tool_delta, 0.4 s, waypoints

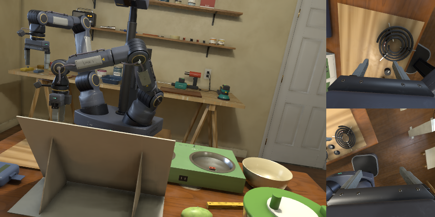R -607 191 1289, 0 100 0, -94 0 35, 110. L -393 377 1036, 1 100 -5, -5 5 100, 70. Base. Camera 502, 3 25 97, 99 -14 0

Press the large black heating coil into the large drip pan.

R500500500500500500500 L545507546494501513500 B500500500
